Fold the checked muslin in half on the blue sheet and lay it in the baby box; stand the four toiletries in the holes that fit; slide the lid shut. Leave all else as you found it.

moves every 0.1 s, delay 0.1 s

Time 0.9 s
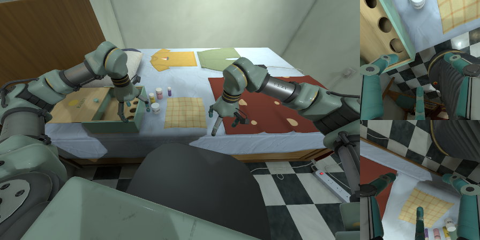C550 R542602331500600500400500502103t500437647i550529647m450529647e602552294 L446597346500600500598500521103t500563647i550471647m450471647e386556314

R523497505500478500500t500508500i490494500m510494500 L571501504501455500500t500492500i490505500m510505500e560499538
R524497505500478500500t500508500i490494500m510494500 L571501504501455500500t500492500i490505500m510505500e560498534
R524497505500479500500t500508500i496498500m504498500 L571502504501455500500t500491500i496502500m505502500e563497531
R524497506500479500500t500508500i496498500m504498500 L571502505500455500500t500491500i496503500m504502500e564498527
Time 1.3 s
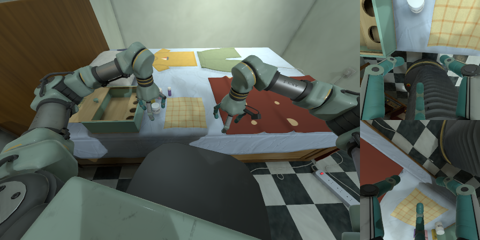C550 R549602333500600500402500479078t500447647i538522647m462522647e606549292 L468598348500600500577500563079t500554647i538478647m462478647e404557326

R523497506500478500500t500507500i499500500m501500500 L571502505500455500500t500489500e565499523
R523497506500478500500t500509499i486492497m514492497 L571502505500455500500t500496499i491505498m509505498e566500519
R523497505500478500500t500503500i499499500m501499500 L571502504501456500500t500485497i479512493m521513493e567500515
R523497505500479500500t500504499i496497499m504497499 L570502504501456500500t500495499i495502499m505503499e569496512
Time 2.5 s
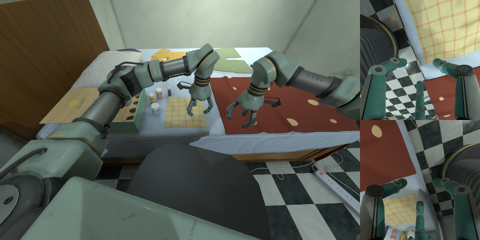C550 R566601337500600500427499432062t500461646i534520647m466520647e613544285 L519601352500600500477500597063t500539647i534480647m466480647e451554338

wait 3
L499498499
R499497499 L498497499
hold
hold
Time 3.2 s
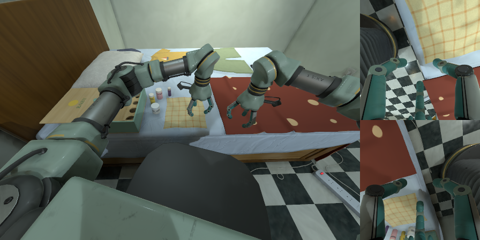C550 R566601338500600500427500432062t500461646i534520647m466520647e613543285 L519601352500600500477500597063t500539647i534480647m466480647e451554338

hold
R499499499
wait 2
B501500501
B507501509
B519503522
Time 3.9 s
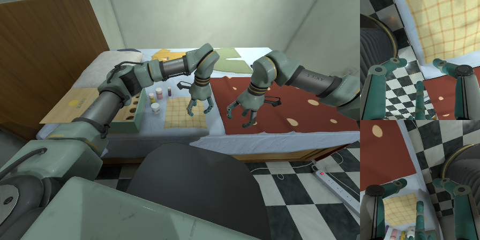C550 R566600338500600500427500432062t500461646i534520647m466520647e613543285 L519600352500600500477500597063t500539647i534480647m466480647e451554338

B532506537
B542508548
L499501501 B548510556
B550510559
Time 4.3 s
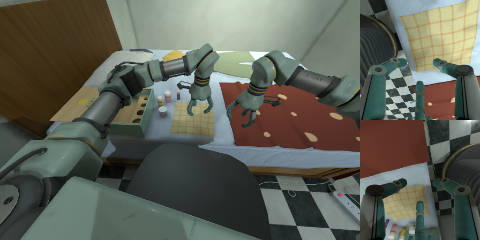C550 R566601338500600500427499432062t500461646i534520647m466520647e613543281 L519601352500600500477500597063t500539647i534480647m466480647e453554336

B548510558
B543508551
B534506540
B523504526
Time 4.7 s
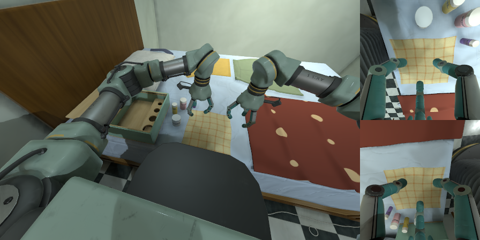C550 R566601337500600499427499432062t500461646i534520647m466520647e613543284 L519601351500600500477500597063t500539647i534480647m466480647e451554337

R500497497501500500500 B510502512
hold
hold
hold
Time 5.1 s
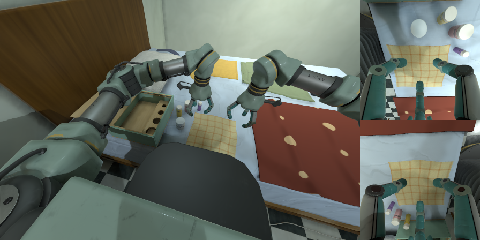C550 R566600337500600500427500432062t500461646i534520647m466520647e613543285 L519600351500600501477500597063t500539647i534480647m466480647e451554338

hold
hold
hold
hold
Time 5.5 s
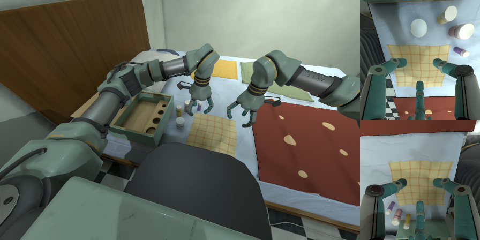C550 R566600337500600500427500432062t500461646i534520647m466520647e613543285 L519600352500600500477500597063t500539647i534480647m466480647e451554337

hold
hold
R500500500e499500501 L499500500e502500500
Re499499501 Le500499499
hold
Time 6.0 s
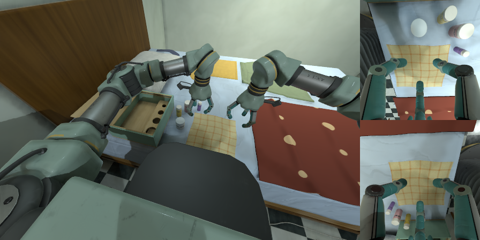C550 R566601337500600500427500432062t500461646i534520647m466520647e613543285 L519601352500600500477500597063t500539647i534480647m466480647e451554338

R499499499e499495501 Le501496499
Re499495501 Le501496498
Re499492501 Le501494498
Re499492501 Le501493497
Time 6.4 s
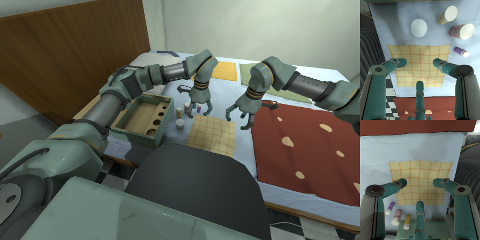C550 R566606337500600500427500432062t500461646i534520647m466520647e613547285 L519606352500600500477500597063t500539647i534480647m466480647e451558337

Re498491501 Le501492497
Re498491501 Le501492496
Re497490501 Le501491496
Re497490500 Le501491496
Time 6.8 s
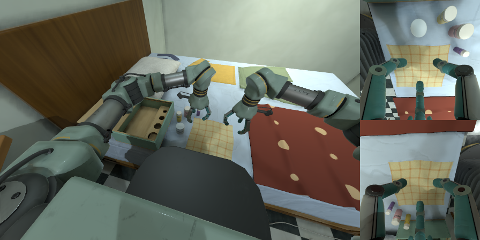C550 R566615337500600500427500432062t500461646i534520647m466520647e613553285 L519615352500600500477500597063t500539647i534480647m466480647e450564336

Re497490500 Le501491496
R500499499e497491500 Le502491495
Re496490500 L500499499e502491495
Re496491500 Le502491495
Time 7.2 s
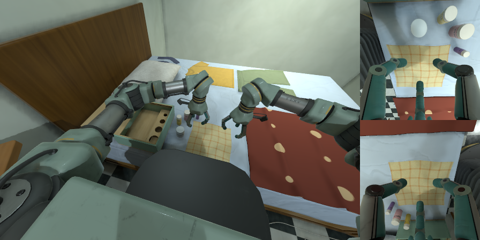C550 R566625337500600500427500432062t500461646i534520647m466520647e612559285 L519625352500600500477500597063t500539647i534480647m466480647e450570335

Re496492500 Le502492495
L499498499
R500498499e497495501 Le502495497
hold
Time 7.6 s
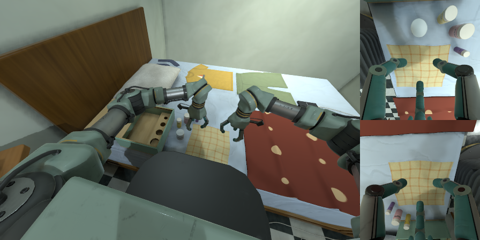C550 R566631337500600500427500432062t500461646i534520647m466520647e612563285 L519631352500600500477500597063t500539647i534480647m466480647e450574334

R499497499
L500498499
hold
hold
R499506498501500502500 L501506498499500498500e501502499
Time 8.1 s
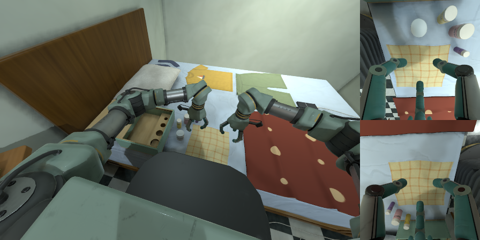C550 R566632337500600500427500432062t500461646i534520647m466520647e612564284 L519633352500600500477500597063t500539647i534480647m466480647e450575333

R499517497501500504500 L502517496499500496500e497508497
R500535495502500507500 L504535493498500493500
R500549494503500510500 L505549491497500489500
R500560493504500513500 L507559490496500487500
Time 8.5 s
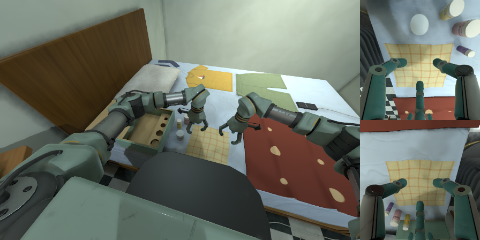C550 R565639337495600501427497431062t500461646i534520647m466520647e612567283 L520639351504600499477502597063t500539647i534480647m466480647e450578333

R500563493505500514500 L507562490496500486500
R500556493504500511500 L506556491497500489500
R500546495503500507500 L504546493498500492500
R499532497 L502532496
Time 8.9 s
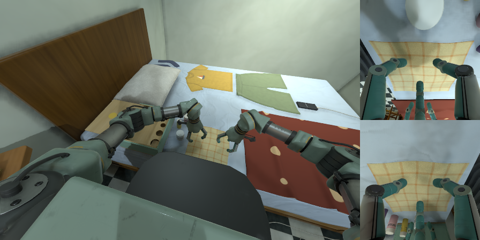C550 R565658335482598505428490431062t500461646i534520647m466520647e613581275 L522658348517598494478509597063t500539647i534480647m466480647e447592326

R499521498 L500522498
R499511499
hold
L500500499
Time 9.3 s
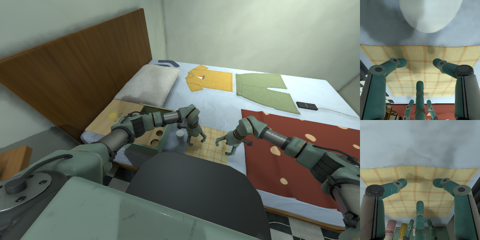C550 R565665335480598506428489431062t500461646i534520647m466520647e612587273 L523665347520598494478511597063t500539647i534480647m466480647e447597323

L500499499
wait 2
R499500499 L499500499
R499502499 L499502499
R499504499 L499504499
R500505499 L500505500
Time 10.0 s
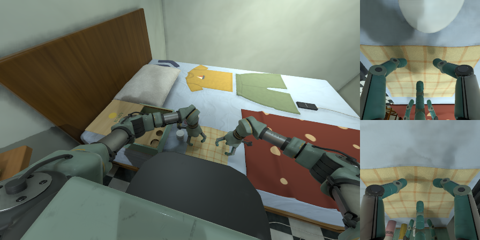C550 R565665335480598506428490431062t500461646i534520647m466520647e612587273 L523665347520598494478510597063t500539647i534480647m466480647e447598323

R500505499 L500505500
R500505499 L500505499
R500505500 L500505499
R499505500 L499505499
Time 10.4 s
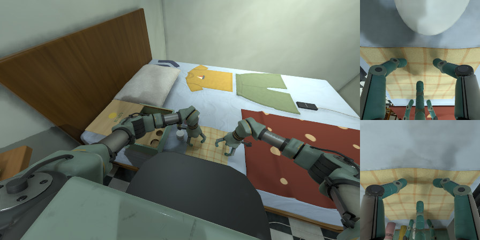C550 R565667335480598506428489431062t500461646i534520647m466520647e611588273 L523667347520598494478510597063t500539647i534480647m466480647e448599322

R499505500 L499505500
R499505499 L499505500
R500506499 L500506499
R500506499 L500506499
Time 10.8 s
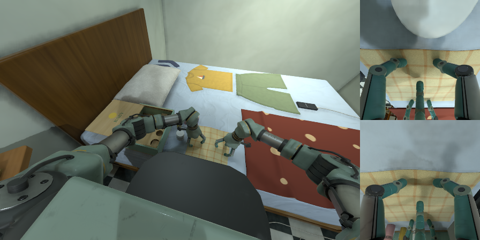C550 R565669335480598506428490431062t500461646i534520647m466520647e610589273 L523669347520598494478510597063t500539647i534480647m466480647e448600321

R499497499 L499498499
R499497499 L499498499
Rt500499501
Lt500501500
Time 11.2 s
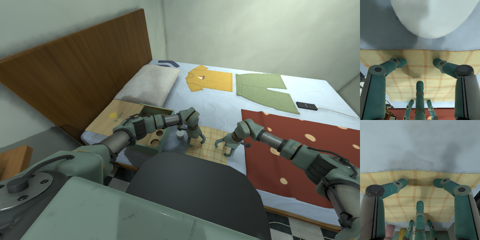C550 R565670335480598506428490431062t500461646i534520646m466520647e610590274 L523670348519598494478510597063t500539647i534480647m466480647e449600322

hold
hold
R500499500
R500500500
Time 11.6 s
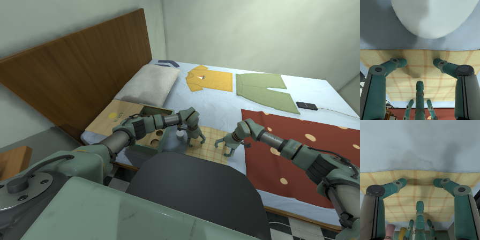C550 R565669335480598506428490431063t500460647i534520647m466520647e610589273 L523669347520598494478510597064t500540647i534480647m466480647e448600322

hold
hold
R499499499
Rt500500499
hold
hold
hold
R499500499
Rt500500501
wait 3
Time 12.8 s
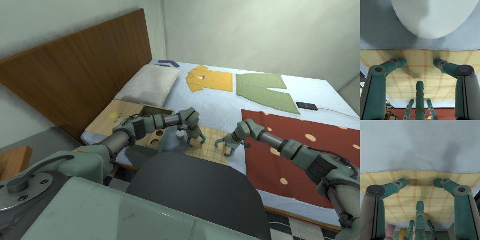C550 R565670335480598506428490431062t500461647i534520647m466520647e610590274 L523669347520598494478510597064t500540647i534480647m466480647e448600322

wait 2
R500501498t500505500i496497500m504497500 L499499498t500495500i495503500m505503500
R500501496 L498499497
R500501495t500506500i496497500m504497500 L497499496t500495500
R500502493t500506500i496498500m504498500 L496499496t500495500i495503500m505503500
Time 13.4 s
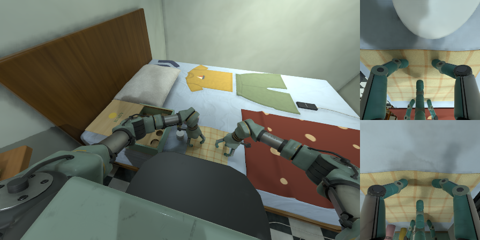C550 R565670335481598506428490431056t500463647i531518647m469517647e610590273 L523669347520598494478510597055t500536647i530482647m470482647e448600321

R500502493t500506500i496498500m504498500 L496499496t500495500i495503500m505503500
R500502492t500506499i496498500m504498500 L496499496t500495500i495503500m505503500
R500502492t500507499i496497500m504498500 L496499496t500495500i495503500m505503500
R501502492i496497500m504498500 L496499496t500495500i495503500m505503500
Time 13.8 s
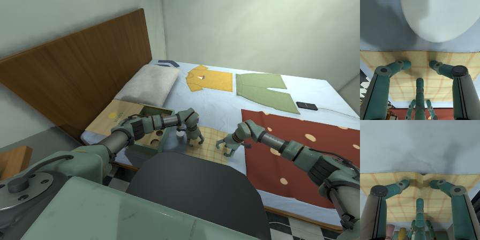C550 R565670334481598507428491431047t500467647i527516647m474515647e611590272 L522670346520598494478510597043t500530647i525485647m475485647e446600321

R501501492t500506500i496498500m504498500 L495499496t500495500i495503500m505503500
R501501492t500505500i496498500m504498500 Lt500495500i495503500m505503500
R501501492t500505500i496498500m504498500 L496499496t500495500i495503500m505503500
R500501493t500506500i496498500m504497500 L496499496t500495500i495503500m505503500
